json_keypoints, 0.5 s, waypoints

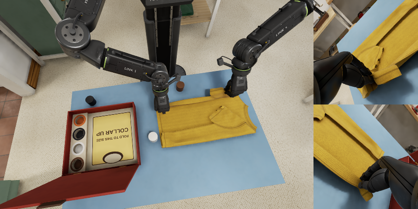R 477 -66 845, -23 0 -97, 97 2 -23, 0, tips 13 30 105, 18 42 105, 5 44 106, -11 39 102, -23 40 92. L 461 217 898, -24 0 -97, -97 -2 24, 0, tips 14 -31 105, 19 -43 106, 7 -42 106, -11 -38 102, -23 -40 92. Base. Camera 761 -108 1529, -40 1 -91, 12 99 -4
{"right": {"points": [504.7, -66.2, 961.2, 466.7, -66.4, 846.9, 486.4, -65.9, 842.1], "thumb": [12.9, 30.2, 105.3], "index": [18.0, 42.3, 105.4], "middle": [4.5, 43.7, 105.9], "ring": [-10.6, 38.7, 102.5], "little": [-23.4, 39.5, 91.8]}, "left": {"points": [489.8, 216.5, 1014.3, 451.4, 216.7, 900.2, 470.8, 217.0, 895.4], "thumb": [13.6, -30.8, 105.2], "index": [18.5, -43.2, 105.8], "middle": [6.9, -42.0, 105.6], "ring": [-10.5, -38.4, 102.4], "little": [-22.8, -40.1, 92.0]}, "base": [0.0, 0.0, 0.000]}

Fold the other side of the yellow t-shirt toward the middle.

{"right": {"points": [529.3, -65.3, 957.3, 481.1, -65.6, 847.0, 500.0, -65.2, 840.5], "thumb": [17.5, 67.1, 84.5], "index": [15.1, 23.5, 95.3], "middle": [4.2, 32.5, 99.8], "ring": [-10.6, 38.6, 102.4], "little": [-23.2, 40.3, 91.7]}, "left": {"points": [549.9, 217.8, 1004.5, 501.2, 217.9, 894.4, 520.1, 218.2, 887.8], "thumb": [17.2, -66.4, 85.5], "index": [15.2, -22.9, 95.7], "middle": [3.9, -31.6, 99.6], "ring": [-10.5, -38.8, 102.4], "little": [-23.5, -40.4, 91.8]}}
